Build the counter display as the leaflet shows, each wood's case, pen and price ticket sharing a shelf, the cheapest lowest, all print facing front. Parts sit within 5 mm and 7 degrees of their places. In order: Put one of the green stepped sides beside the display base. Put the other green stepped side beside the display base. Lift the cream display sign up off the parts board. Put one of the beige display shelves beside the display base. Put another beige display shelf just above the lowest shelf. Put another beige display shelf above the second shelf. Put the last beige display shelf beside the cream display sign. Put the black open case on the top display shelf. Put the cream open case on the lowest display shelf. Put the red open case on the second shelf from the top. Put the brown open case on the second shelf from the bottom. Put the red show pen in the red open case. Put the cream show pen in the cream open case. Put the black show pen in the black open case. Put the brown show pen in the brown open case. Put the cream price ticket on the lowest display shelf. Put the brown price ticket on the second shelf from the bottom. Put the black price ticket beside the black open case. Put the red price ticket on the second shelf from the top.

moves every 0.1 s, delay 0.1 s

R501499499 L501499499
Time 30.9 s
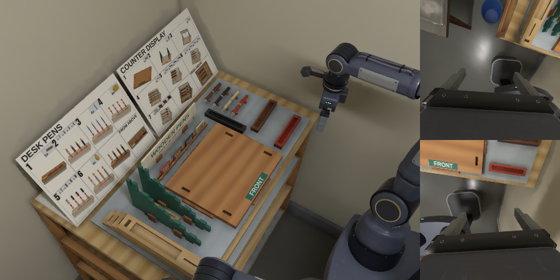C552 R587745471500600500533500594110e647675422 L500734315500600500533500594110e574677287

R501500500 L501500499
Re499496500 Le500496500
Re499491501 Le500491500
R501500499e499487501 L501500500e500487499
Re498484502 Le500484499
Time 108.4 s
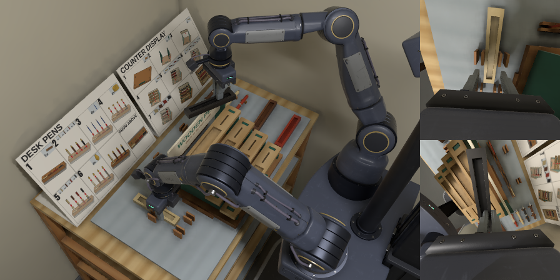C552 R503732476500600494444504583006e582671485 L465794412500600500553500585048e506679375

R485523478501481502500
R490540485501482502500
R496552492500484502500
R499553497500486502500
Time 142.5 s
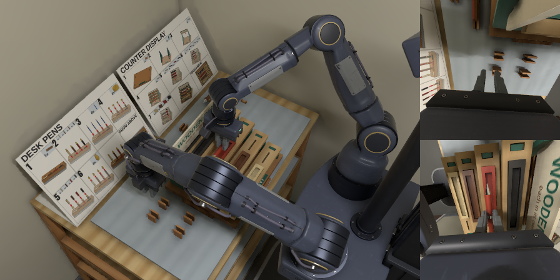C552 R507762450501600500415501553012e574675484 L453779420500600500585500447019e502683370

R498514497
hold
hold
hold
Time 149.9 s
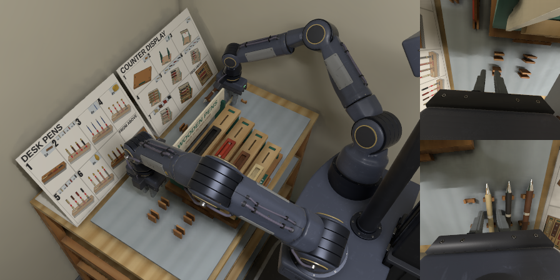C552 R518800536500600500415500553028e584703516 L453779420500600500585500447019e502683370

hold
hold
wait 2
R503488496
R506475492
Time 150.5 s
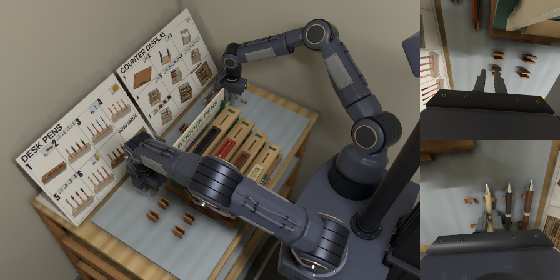C552 R518800536500600500415500553012e584703516 L453779420500600500585500447019e502683370

R513462483
R519457475
R525455469e528462487
R529457467e532463485
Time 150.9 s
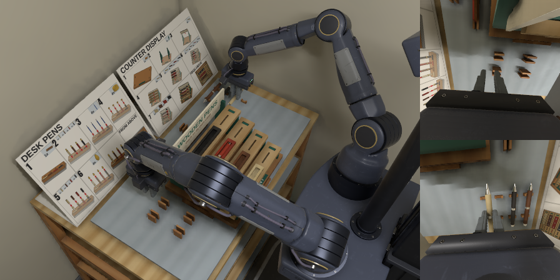C552 R524785529499600500415499553012e590692513 L453779420500600500585500447019e502683370

R534462465
R535467463
R533472457
R528476451
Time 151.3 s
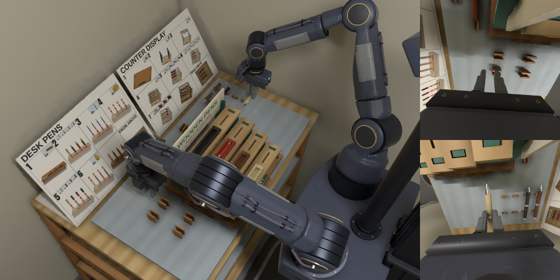C552 R537770515499600500415499553012e604676505 L453779420500600500585500447019e502683370

R519483446
R512489441
R504496439
R497501440
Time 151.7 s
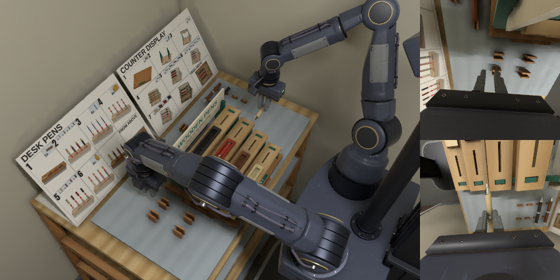C552 R544764493500600500415500553012e612666495 L453779420500600500585500447019e502683371

R491506441
R487510442
R484513442
R483513443
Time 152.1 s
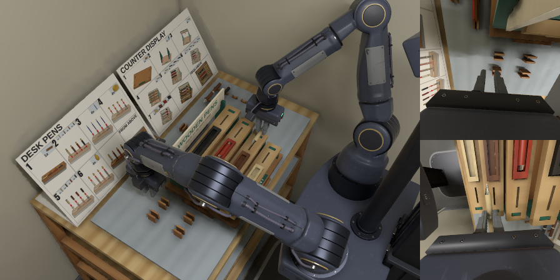C552 R540767469500600500415500553012e604666492 L453779420500600500585500447019e502683371

R483513443e455511490
R483513443
R484513446
R485514448
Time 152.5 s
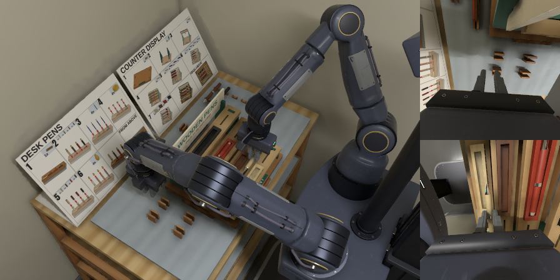C552 R533773446500600500415500553012e586669487 L453779420500600500585500447019e502683371

R490518465
R496521483
R500514497
hold
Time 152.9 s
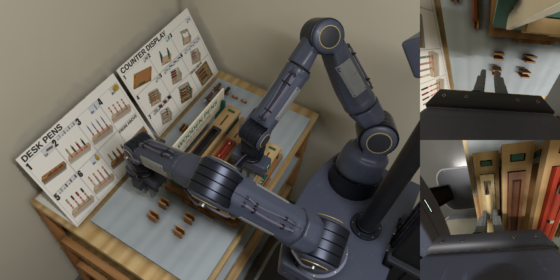C552 R529781434500600500415500553012e573674479 L453779420500600500585500447019e502683371

hold
R501499500
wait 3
R502500501
hold
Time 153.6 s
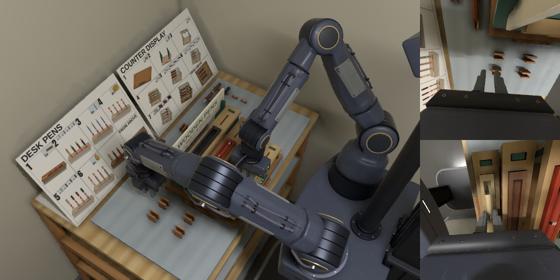C552 R529781434500600500415500553012e572674479 L453779420500600500585500447019e502683370

hold
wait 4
R500504499
R500509499
R501511499
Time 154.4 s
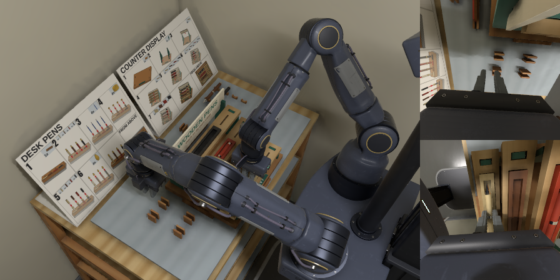C552 R529782434500600500415500553012e572674479 L453779420500600500585500447019e502683371

R501510499
hold
R501501500
hold
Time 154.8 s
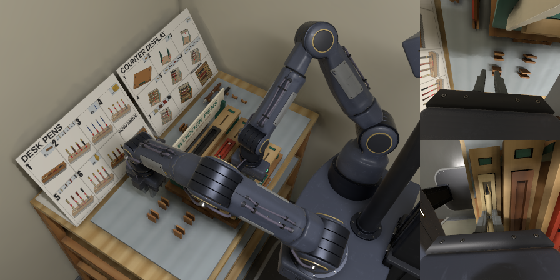C552 R529786434500600500415500553012e569676478 L453779420500600500585500447019e502683371

hold
R501500500500500500510
R501500500500500500506
hold
hold
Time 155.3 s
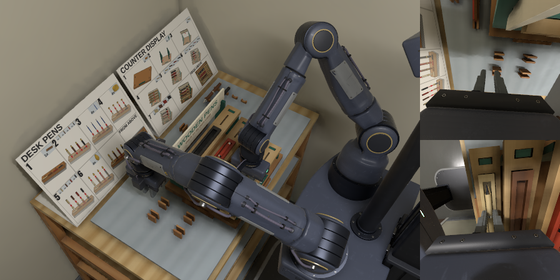C552 R529786434500600500415500553020e569676478 L453779420500600500585500447019e502683370

hold
hold
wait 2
R508488502
R514478507500500500503
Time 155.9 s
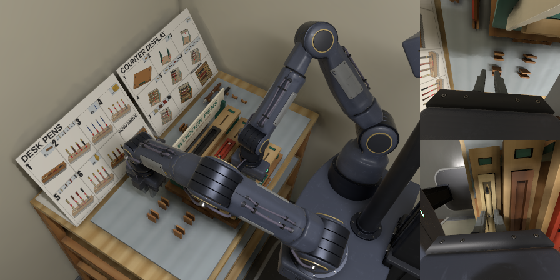C552 R529786434500600500415500553018e569676478 L453779420500600500585500447019e502683370

R518472524
R518475541500500500504
R515478553
R512482556500500500506
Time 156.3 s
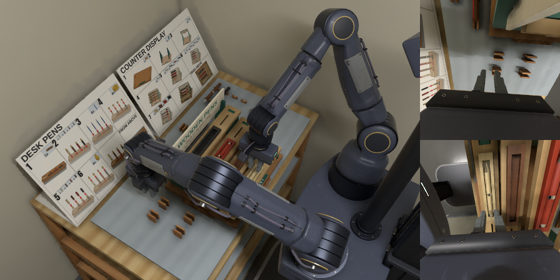C552 R535775445500600500415500553020e582670484 L453779420500600500585500447019e502683370

R510483557
R508484557
R505487557
R502491559501500499503e521504514
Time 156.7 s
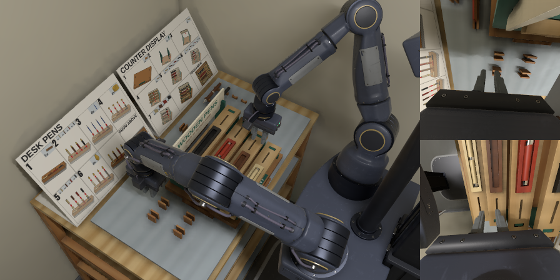C552 R539769468499600499415500553024e599667491 L453779420500600500585500447019e502683371

R497495559e512508516
R493499559
R489504558
R485509555
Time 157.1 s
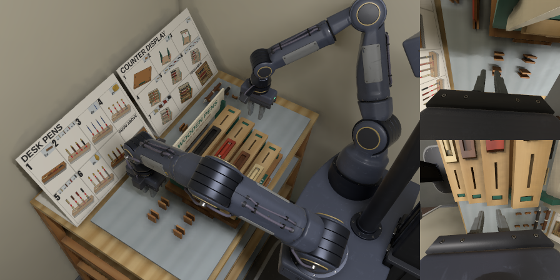C552 R537767493500600500415501553027e605669497 L453779420500600500585500447019e502683370

R481513553
R478516550
R474520549
R472522547
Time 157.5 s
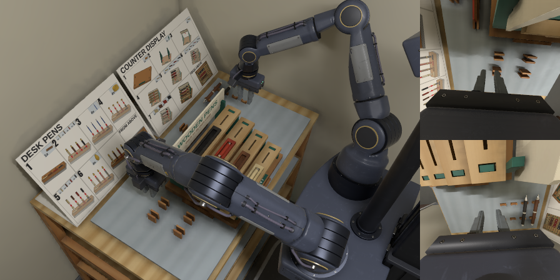C552 R528773515501600500415501553027e599678505 L453779420500600500585500447019e502683370

R471523544
R470524544
R471524543
R473524539
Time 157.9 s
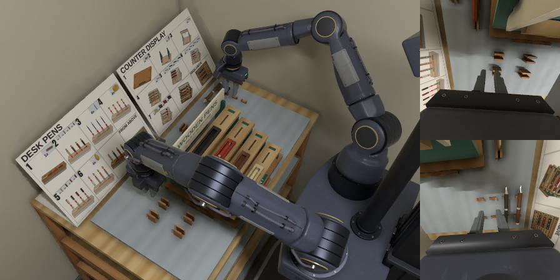C552 R516783533501600499415501553027e587693512 L453779420500600500585500447019e502683370

R481524526
R490523512
R498514502
hold
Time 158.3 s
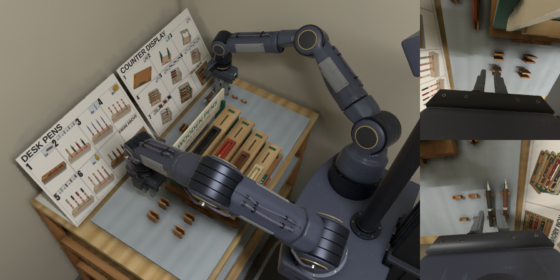C552 R509793543501600500415501553027e577707514 L453779420500600500585500447019e502683370

hold
hold
R500499499
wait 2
R500499498
hold
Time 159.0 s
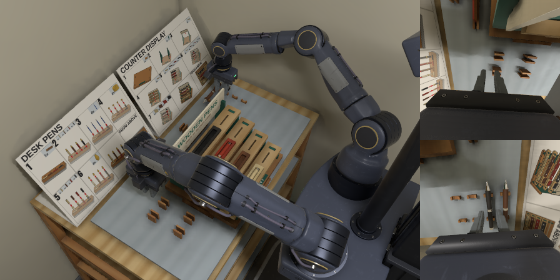C552 R509793543500600500415500553027e577708514 L453779420500600500585500447019e502683370

hold
hold
R501507499
R501515498
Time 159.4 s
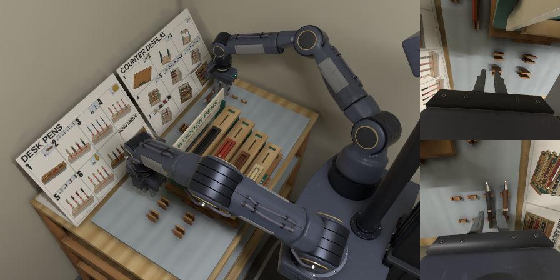C552 R509793542500600500415500553027e577708514 L453779420500600500585500447019e502683370

R501518498
R501513499
R501507500
hold
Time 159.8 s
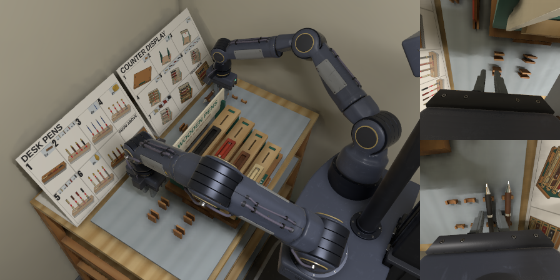C552 R509800542500600500415500553027e576711515 L453779420500600500585500447019e502683370

hold
R501499499500500501473
hold
hold
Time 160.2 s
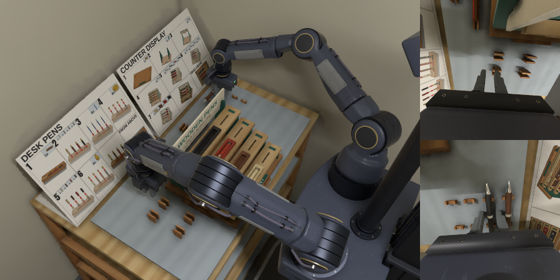C552 R509800542500600500415500553027e576711515 L453779420500600500585500447019e502683370

hold
hold
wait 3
R500488496
R499477491e502490498
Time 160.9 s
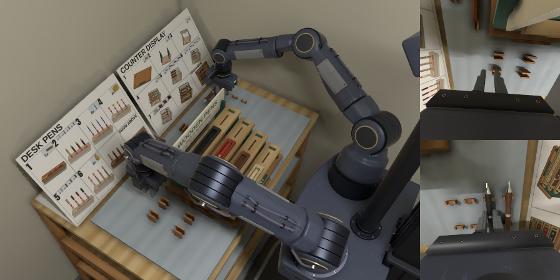C552 R509800542500600500415500553012e577711515 L453779420500600500585500447019e502683370

R496463482e504480494
R495457474
R494453469
R493452467
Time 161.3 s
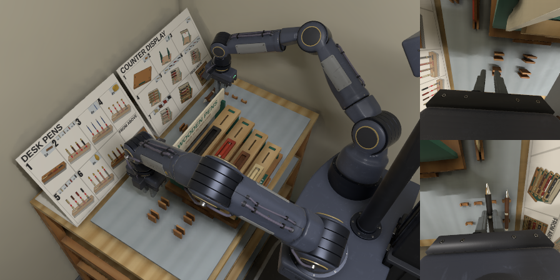C552 R507785534499600500415499553012e578703513 L453779420500600500585500447019e502683370

R492452467
R491454467
R490455465
R490456464
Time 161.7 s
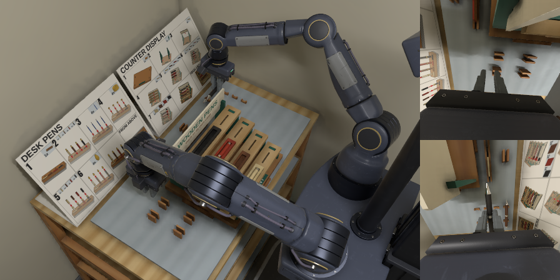C552 R504766521499600500415499553012e579691506 L453779420500600500585500447019e502683370

R489456463
R489459462
R488463457
R489469453
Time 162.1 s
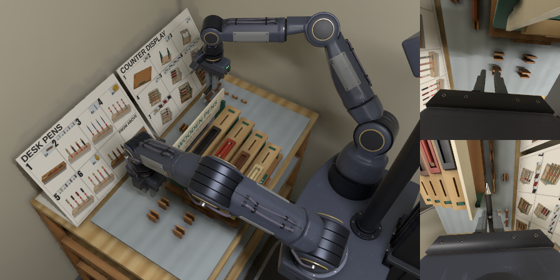C552 R499749506500600500415500553012e578684498 L453779420500600500585500447019e502683370

R490475448e489494482
R493483447
R494492444
R495499443
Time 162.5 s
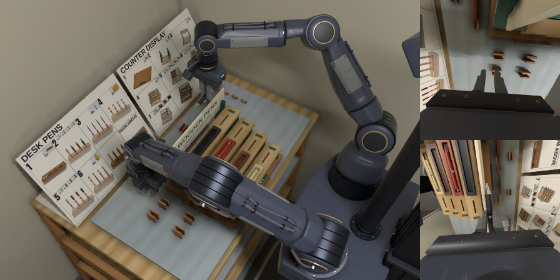C552 R495740485500600500415500553012e574680490 L453779420500600500585500447019e502683370

R497508443
R499516447
R500528456
R501537469
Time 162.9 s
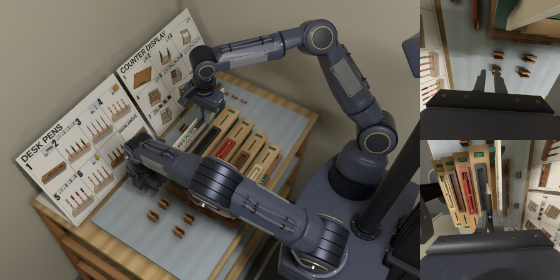C552 R494745462500600500415500553012e570678483 L453779420500600500585500447019e502683370

R501536485
R501528494
R501515500
R502504501500500500500
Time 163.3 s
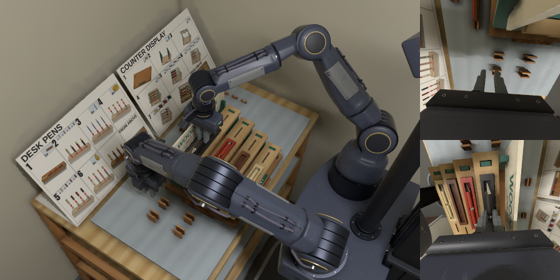C552 R493758456500600500415500553012e566681481 L453779420500600500585500447019e502683370

hold
hold
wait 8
R501504500
R501509499
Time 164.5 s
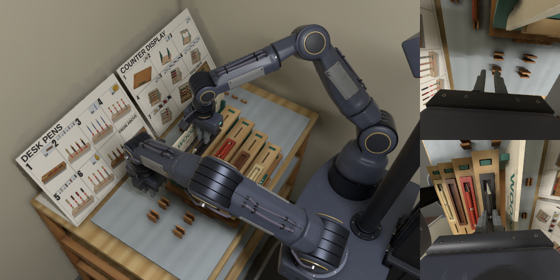C552 R494759456500600500415500553012e566681481 L453779420500600500585500447019e502683370

R501512499
R501510499
R502506500
hold
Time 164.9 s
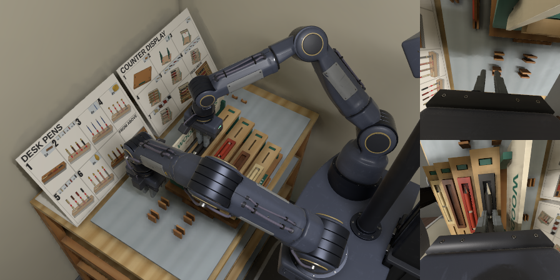C552 R493763456500600500415500553012e565683481 L453779420500600500585500447019e502683370

hold
hold
R501499500500500500510
R501499500500500500506
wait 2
